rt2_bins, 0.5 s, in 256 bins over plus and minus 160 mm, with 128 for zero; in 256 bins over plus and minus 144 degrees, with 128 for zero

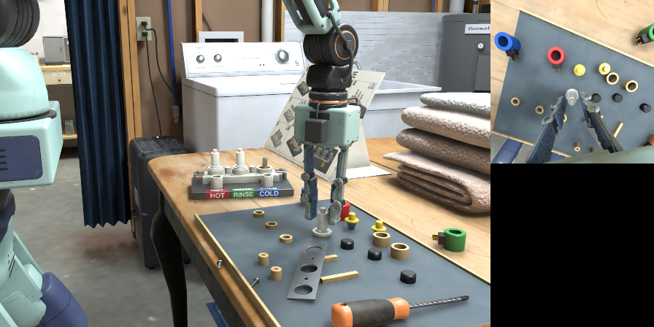R 528 -30 819, -1 0 -100, 63 -78 -1, 32. Camera 160 -765 1112, 28 93 -25, 96 -29 0

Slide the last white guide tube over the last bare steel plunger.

0 128 128 127 128 128 128 227
